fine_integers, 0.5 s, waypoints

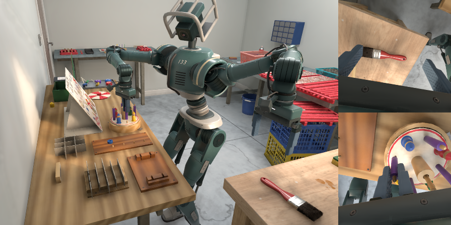R 366 -79 127, 0 0 -100, 32 -95 0, 13. L 196 670 285, 0 0 -100, 0 -100 0, 110. Base. Camera 776 1058 642, -47 -79 -40, -87 50 3
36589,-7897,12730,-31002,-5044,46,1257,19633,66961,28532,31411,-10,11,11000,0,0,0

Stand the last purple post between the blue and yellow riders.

36325,-8154,12031,-31005,-5105,104,0,19654,66977,28519,31416,-13,6,11000,-18,-14,0
